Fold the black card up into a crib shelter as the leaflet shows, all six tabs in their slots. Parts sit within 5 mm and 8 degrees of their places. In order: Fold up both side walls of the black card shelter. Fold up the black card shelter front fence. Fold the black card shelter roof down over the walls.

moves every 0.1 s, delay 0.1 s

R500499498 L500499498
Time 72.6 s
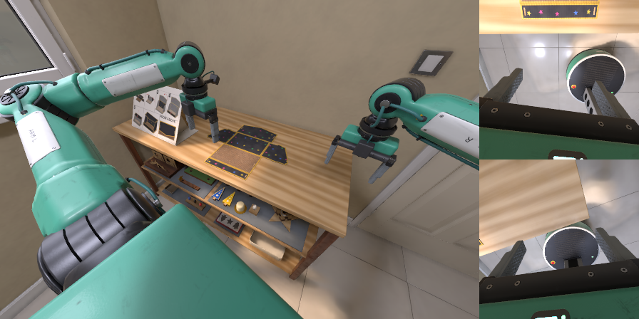C542 R579585334500600500576500435110e626543255 L467575366499600499576500435110e380540341

B501503505
R500499499 B505511517
B510522533
B515533547
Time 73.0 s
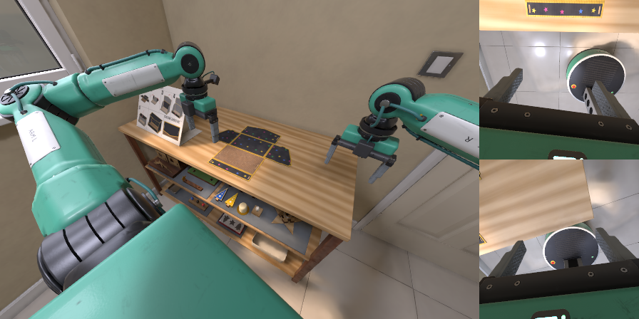C542 R578585335500600501576501435110e626543253 L467574366499600500576501435110e382540343

B517541558
B519546566
B519547568
B518545566
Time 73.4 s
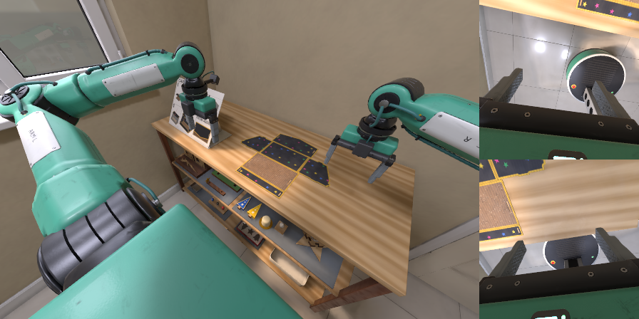C542 R578585334500600500576500435110e628543248 L467575366499600499576500435110e385540341

B516541560
B514533549
B510523535
B506512519
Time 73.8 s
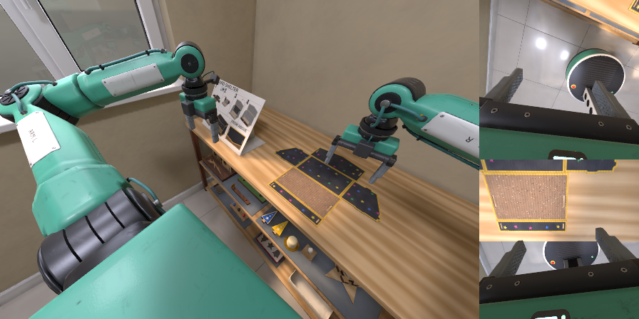C542 R579585333500600500576500435110e628543250 L467575365499600499576500435110e384540340

hold
hold
hold
hold
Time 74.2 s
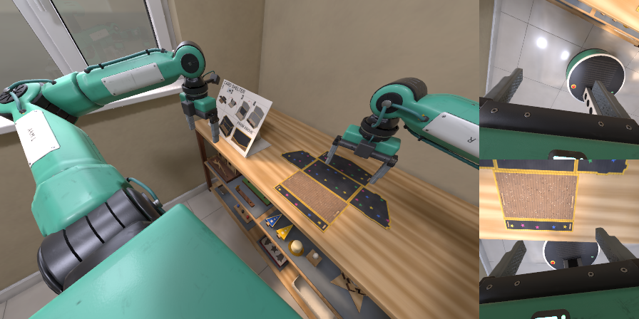C542 R579585334500600500576500435110e626543255 L467574366499600500576501435110e380540341

hold
hold
hold
L500498498
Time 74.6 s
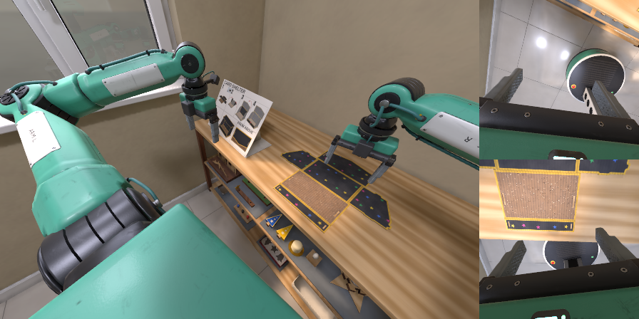C542 R579585334500600500576500435110e626543255 L467575366499600499576500435110e381540341

hold
hold
hold
L500500500500499499500
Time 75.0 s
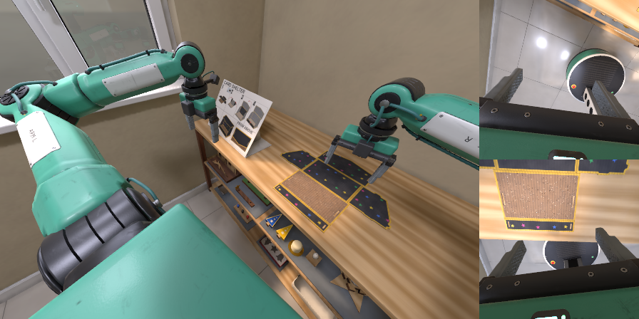C542 R579585334500600500576500435110e626543255 L467575366499600499576500435110e381540341

L499501502499499498500
L498503505499498498500e499509501
L498505508498497497500e498509500
L499507510498496495500e499516501
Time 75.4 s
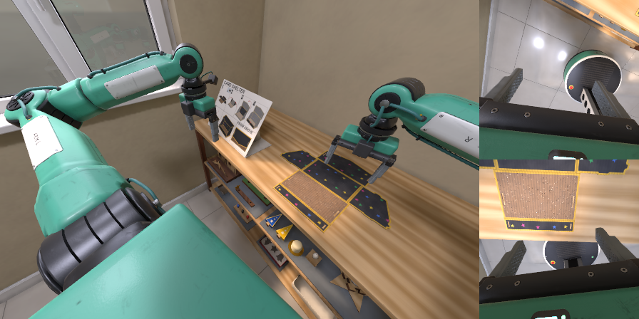C542 R579585334500600500576500435110e626543255 L467576368502600498578497437110e380544341

L500509512497496494500e501521503
L502512513496496494500
L504515515496495494500e504528506
L507518516496496494500e509532509
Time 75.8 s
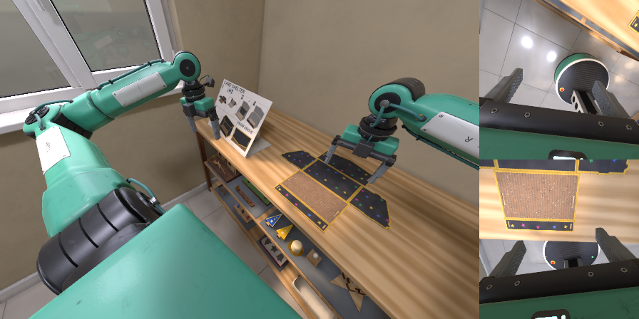C542 R579585334500600500576500435110e626543255 L468581374511599493581487442110e380554342

L512519516495497494500e513533511
L518520515495498493500
L524521515495499494500e524538516
L531522514495500494500e531537519
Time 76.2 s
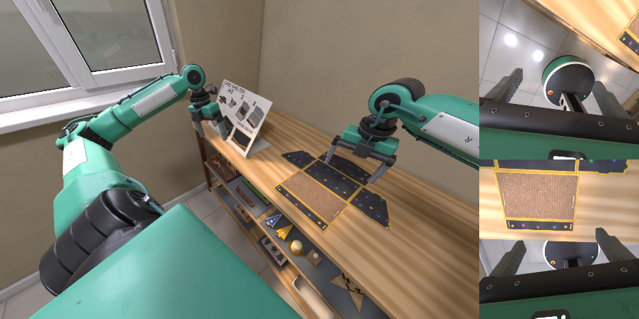C542 R579585334500600500576500435110e626543255 L474590382521597485581475447110e385568346

L537520512495502495500e537533521
L543518510496503497500e541528522
L549515508497504498500e545520523
L554512505498505499500e550516523
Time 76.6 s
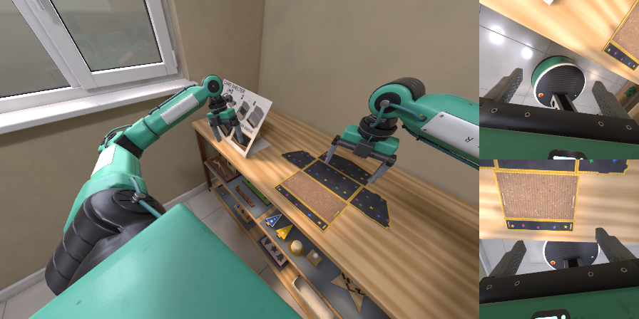C542 R579585334500600500576500435110e626543255 L491599387526594477578466447110e400581355

L556507502500506500500e552510522
L557503500501507501500e553503521
L557499498503508502500e554498519
L555495496504508502500e554491517
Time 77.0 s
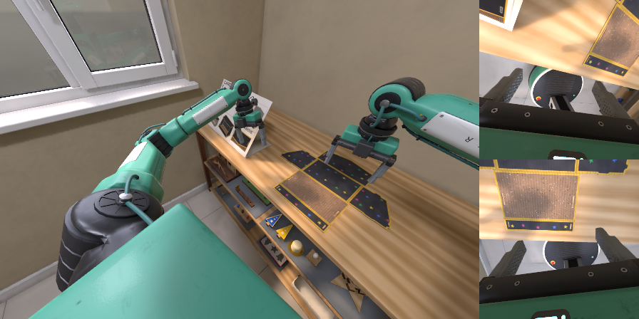C542 R578585334500600500576500435110e626543255 L515602388522594474572466440110e422585365

L552492494505507503500e551486514
L549490494507507504500e551482512
L544488493507506504500e547480509
L539487493507505504500e542480506
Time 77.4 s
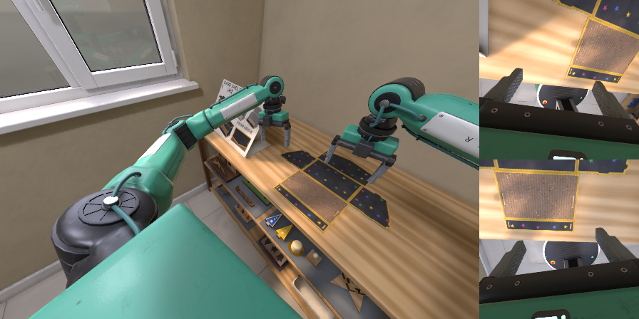C542 R578585334500600500576500435110e626543255 L537599387514597480566476429110e444580371

L534486494508505504500e538479504
L529487495508504503500e533481502
L524487495507503503500e527483500
L519489495505502503500e523483500
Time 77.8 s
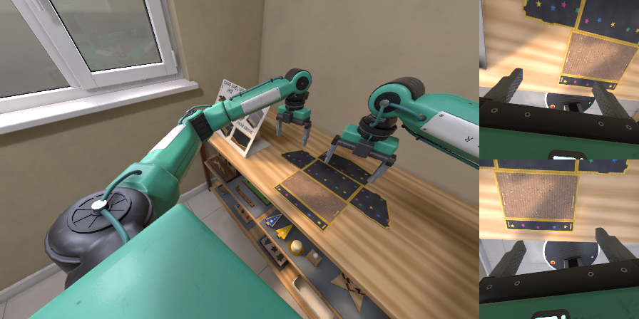C542 R578585334500600500576500435110e626543255 L551594385507599489563487423110e460571373

L514491496504502502500
L509494498503502501500
L505496498502501500500
L501498498501500500500
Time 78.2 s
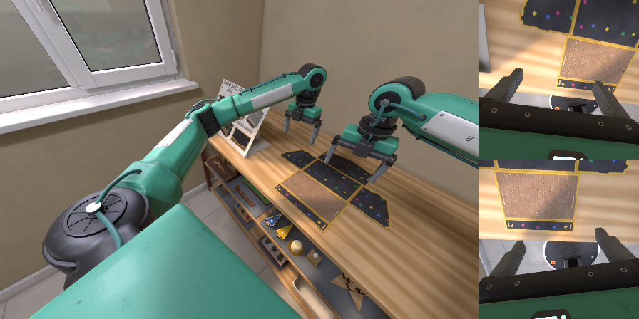C542 R578584334500600500576500435110e625543255 L557591384504600494561493421110e467565373

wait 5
L500498498
hold
L500498498
hold
hold
R510506496500501500500 L500505504e499496500
R521514493501503501500 L501513510e499491501
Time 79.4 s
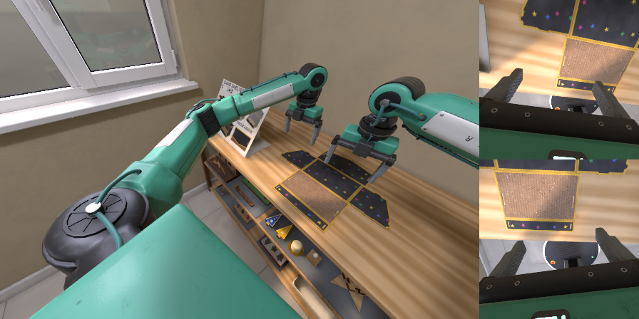C542 R578585334500600500576500435110e626543255 L557590384504600495561494421110e467565373

R531522490501505501500 L502520516
R539527488501506501500 L503525521
R542528489501506501500 L502527523
R541529488501505501500 L502527522
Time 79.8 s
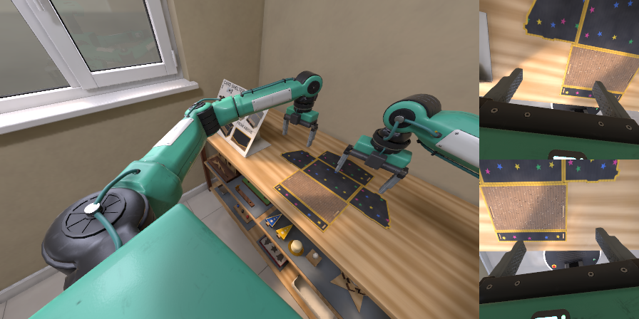C542 R591594331499600501572502430110e632548247 L558599391504600495561494421110e467565373

R539531488501505501500 L502529520
R538533489502505501500 L502530518501501500500
R536536490502506501500 L501532517
R533538490501506500500 L501532515
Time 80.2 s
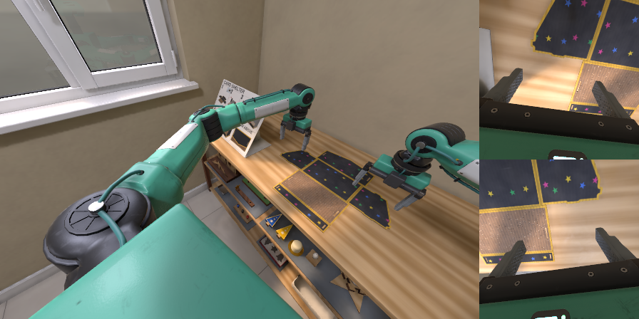C542 R608607326497600503566505425110e638556236 L559612400503600495560494420110e469570372

R528541491501505500500 L501533512e507511496
R523543493501503500500 L501533509e507511496
R515535495 L500526505e507510497
R508523497500501500500 L499517503
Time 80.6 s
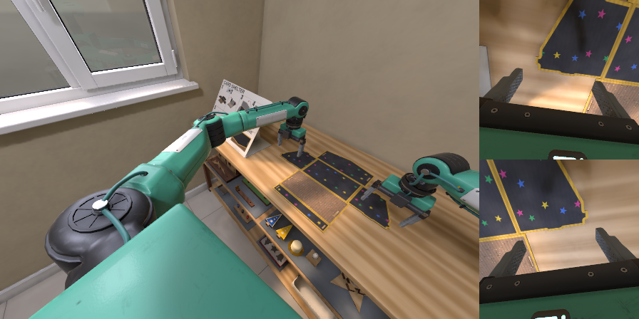C542 R620626323496600505561506421110e641565229 L559627406503600495560494420110e471575371

R503509498 L499506501
R500503498
R499499499
hold
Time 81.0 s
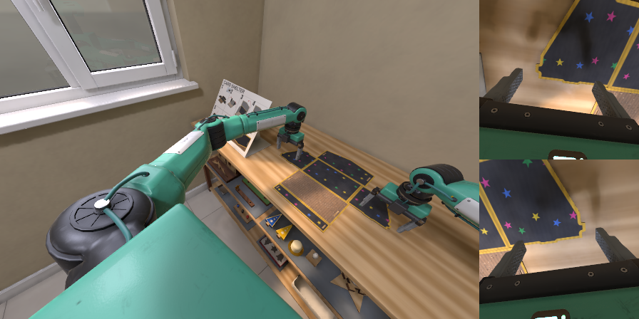C542 R623632322496600505560506420110e641568228 L559632407503600495560494420110e472577370

hold
hold
R499498499
hold
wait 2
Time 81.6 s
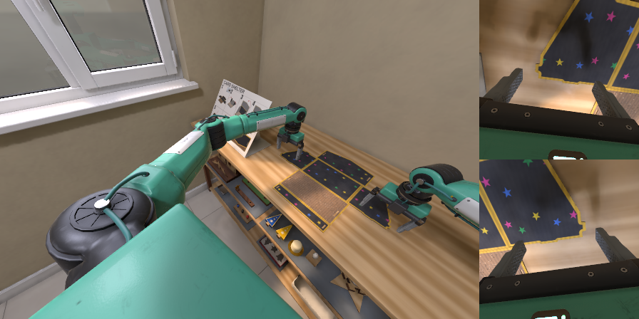C542 R622632322496600505560506420110e641568228 L559632407503600495560494420110e472577370

R499504503 L502508495
R498509506 L503516492
R497511505 L503517494
R498510502 L501511497
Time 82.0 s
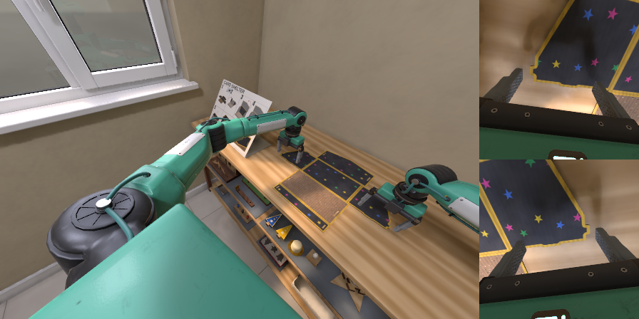C542 R622634324496600505560506420110e640569230 L560636405503600495560494420110e472579370

L500505498
R499501499
hold
hold
hold
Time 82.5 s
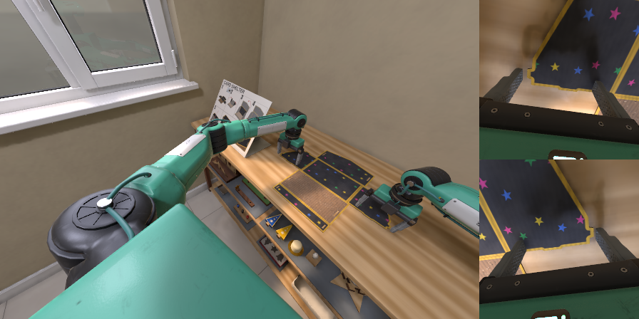C542 R622637325497600505560506420110e640571231 L560638405503600496560495420110e473580370

hold
R498499502 L501500496
R497499504 L503499494
R497499505 L504499493
R497498504 L504498493
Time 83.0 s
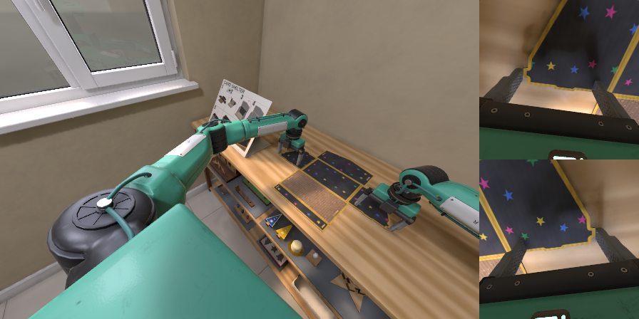C542 R621637326497600504560506420110e639571232 L561638404503600496560495420110e473580369

R496491504 L504492493
R495483504 L504483493
R493472506 L506472491
R491466509 L508466488
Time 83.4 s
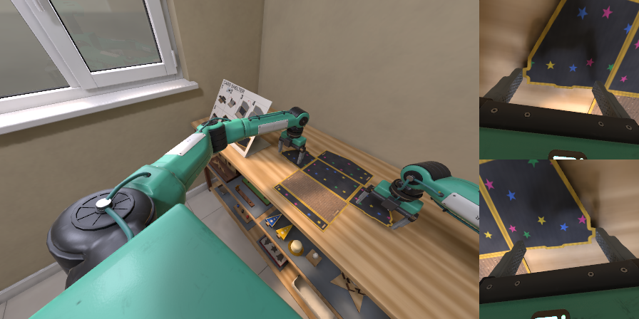C542 R621632326497600503560504420110e639569232 L561634403502600496561496421110e473579370

R488464513 L511464484e508485501
R487467514 L512468483e509487500
R489480511 L510480486e508493499
R494495506 L506495492
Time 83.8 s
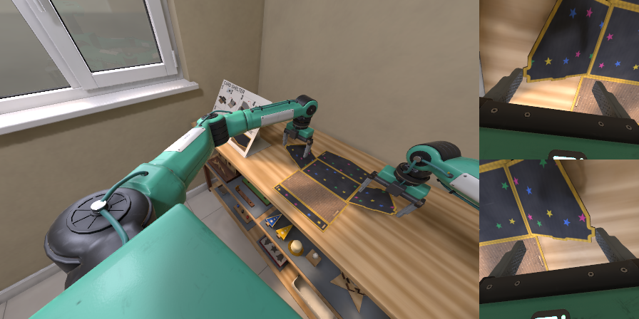C542 R619618330498600503560504420110e638563237 L564620400502600497561496421110e475573371

R500514498 L500514500
R505529492 L496529506
R508535491 L495535509
R508532493 L497532509
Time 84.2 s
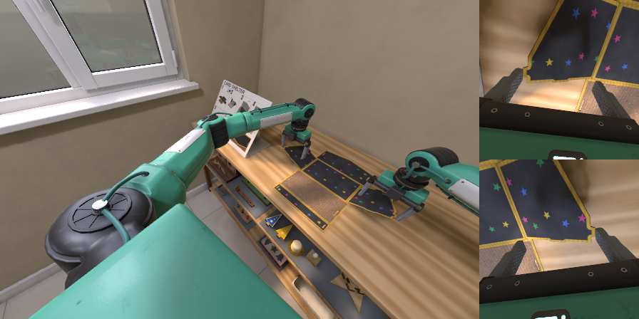C542 R621625328498600503560503420110e639564235 L563627402502600497561497421110e474574371

R507526497 L501525507
R506519500 L502518505
R503509500 L501508503
hold
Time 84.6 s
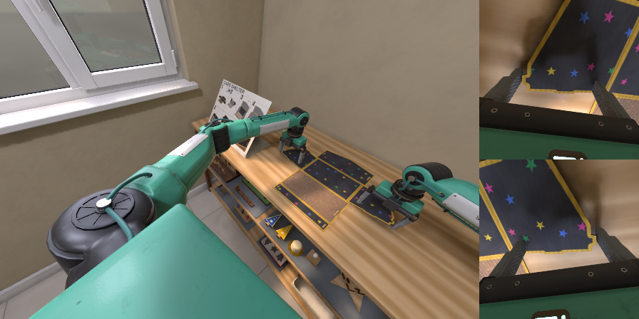C542 R623635327496600504560506420110e639570232 L563637405503600495560494420110e475579369

hold
hold
R499500504 L504500497
R498499509 L508499496
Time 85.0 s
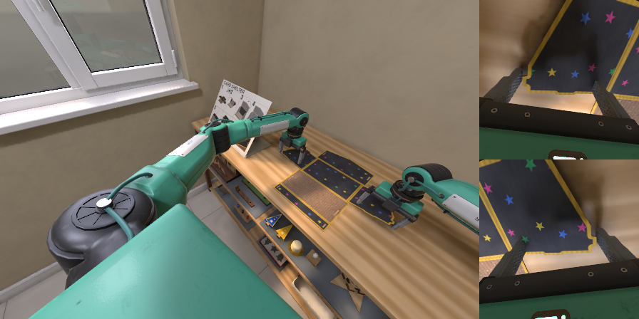C542 R624635327496600505560506420110e639571232 L563637405503600495560494420110e476580369

R497492509 L507491496
R494483507 L506482492500500499500
R491473510 L508473487e505488502
R487466514 L512466483
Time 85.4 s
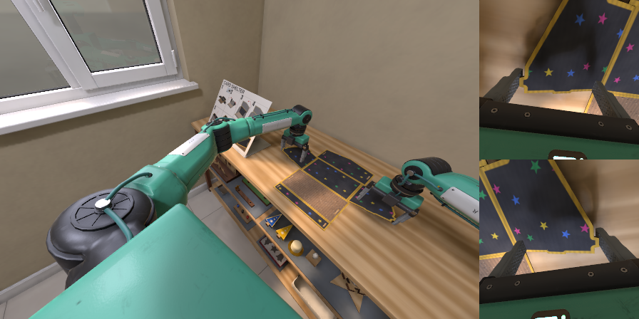C542 R623631330497600504560505420110e638569235 L565632405503600496561495421110e477578369

R482461521503499502500 L517462477497500498500
R479461525504499503495 L520463472496501497495
R477465528505500504500 L522466470495501496500
R478469528506500504482 L521468470494500496482
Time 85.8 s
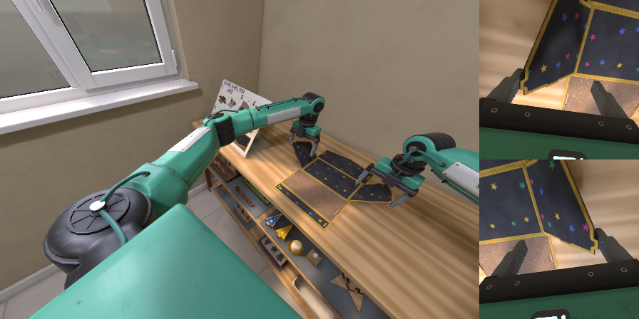C542 R617615338495600506560508421105e635562242 L571616396505600494560492420105e480571369

R480477525506500504500e489493518 L520476473494500496500
R483488523504500504474e488495519 L519488476495500498474
R492502517497500504500 L515502487497501505500e526496490
R501516509489499505469 L509517498498502512469e537492486
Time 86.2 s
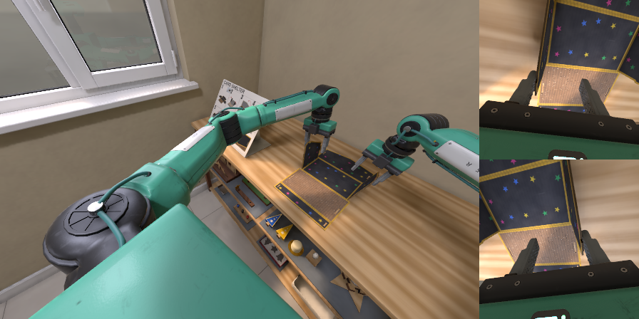C542 R609606349489599512560516421062e631558250 L580608386508599487560485422062e486569368

R507521503485498506500 L506521505498501516500e545493480
R509519498485498506470 L502519509499501516470e549494477
R509511494488499503500 L498511509500501512500
R508504492493500501500 L495504508502500508500
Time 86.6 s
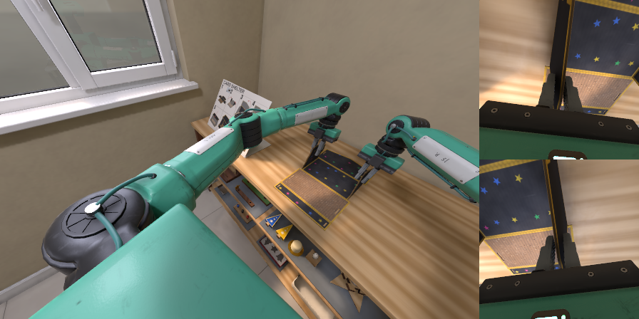C542 R612615350481598490561504421010e621561261 L582617388486598484560496420011e502566360

R504501495497500500500 L495501505
R501500497
hold
R500499499500500499490 L499499499500500500490
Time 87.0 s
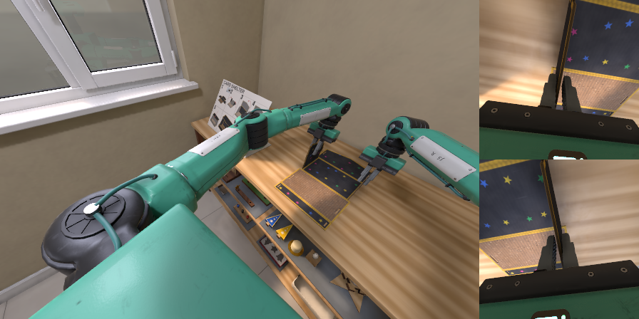C542 R614616348480597485561500420010e619561263 L581617391481597486561500421010e506565358

hold
L499499498
hold
hold
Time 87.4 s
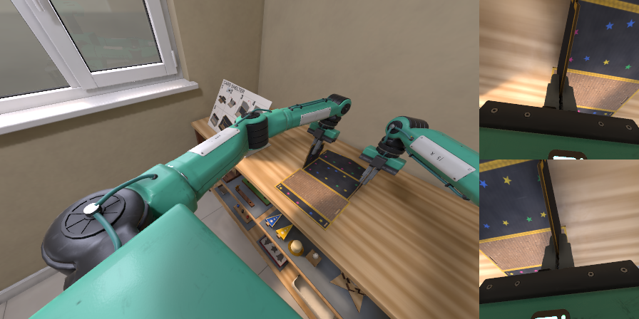C542 R614616348481597485561499421002e619561263 L581618391481597486561501421002e507565358

hold
R497498498503501498508 L498498497502500497508
R495497496505501495500 L495497495504500494500
R492496494508500491500 L492496493506500490500
R490495492510500488500 L489495491509500487500
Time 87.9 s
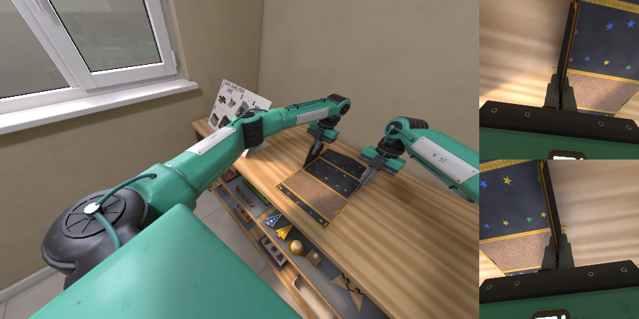C542 R613616348485598488561500420003e621560261 L580617390484598489561501421002e501566361

R488495491512500486508 L488495490510501485508
R488496490512500486500 L488495490510501485500
R488498490512500486500 L488497490510500485500
R488499491512500486500 L488498489511500485500
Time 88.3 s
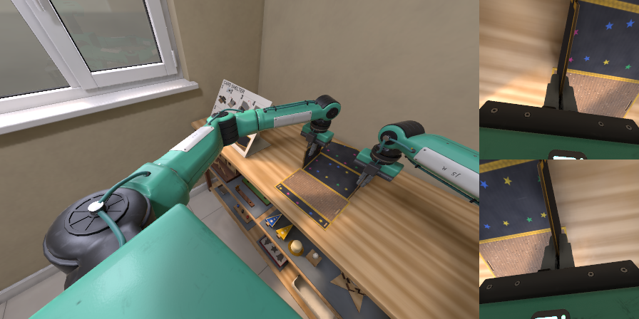C542 R609614344505600504561500421003e629557252 L575615387505600504561501420003e481570369

R488500490511500486500 L488499489511501485500e461508506
R488500490511500486500 L488500490511501485500e463507504
R488502491512500486500 L488502490511501485500
R489503491512500486500 L489503490511500486500
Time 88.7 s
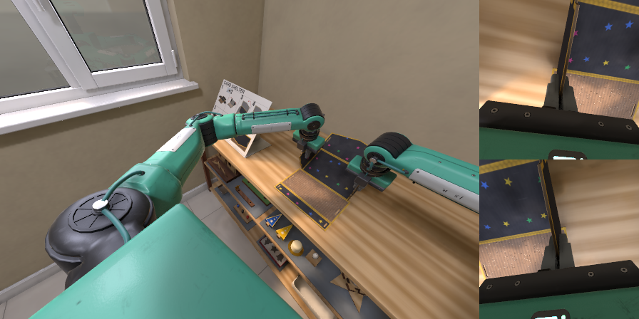C542 R604614340526594521561500421003e632554247 L570615383527594521561500421003e463574372

R489504491511500486500 L489504490510500487500
R488506490510500488500 L488505489509501488500
R486509489506500493500 L486509488506501492500
R485514488502500498500 L485513487
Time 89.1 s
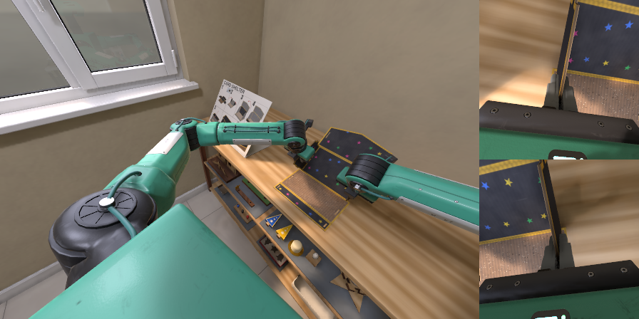C542 R599616337545582535561501421003e632553247 L565617379545582535561500421003e448579372

R485518489 L486518487
R486520489 L487520488
R488520491 L488520489
R490519492 L490520491
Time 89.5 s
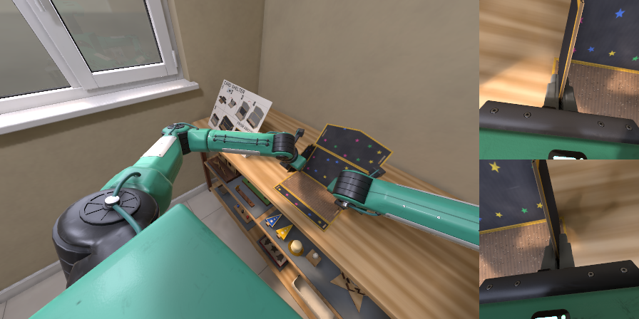C542 R593622332548580536561500421003e632556249 L559623374548580537561501421003e442583370

R491518493 L492519492e495504498
R493516494 L494517494
R496510497 L497510496
L499505498
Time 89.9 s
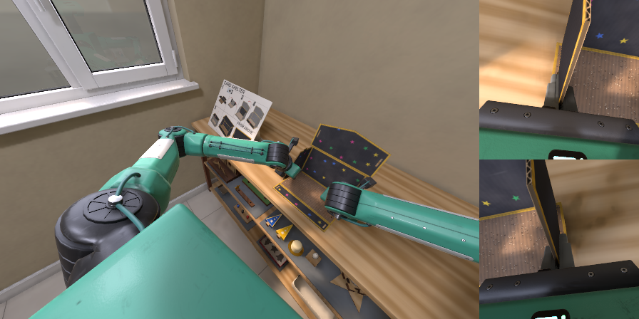C542 R589629329548580537561500420003e631561250 L555630371548580537561500421003e438585369

hold
hold
R500501499500498501500 L500502499
R500503498 L500504498
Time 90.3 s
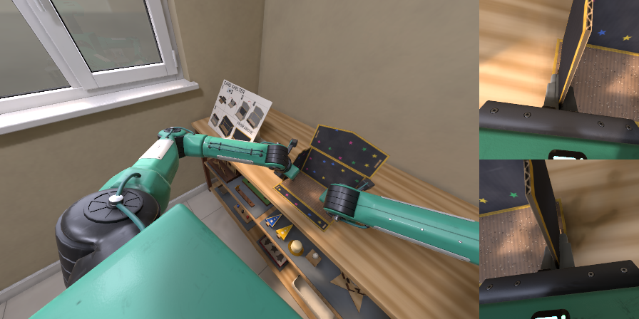C542 R589630329547580536561500421003e630561250 L555631371548580537561500421003e438585369

R499507497500498501500 L498508497
R497510497 L497511496
R497510498 L498510497
R498508499 L499509498
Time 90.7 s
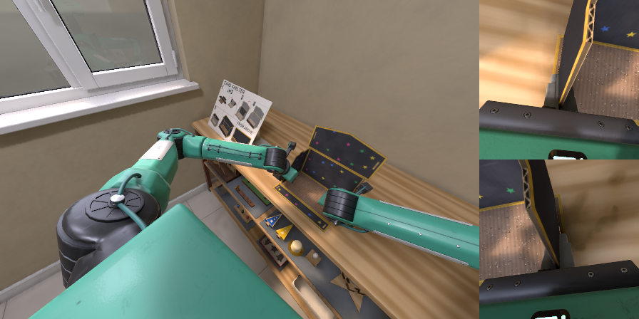C542 R588633328547580537562500422003e631562250 L554634370548580537561500421003e437587369

R499506499 L500507499
R500506499 L500507499
hold
hold
hold
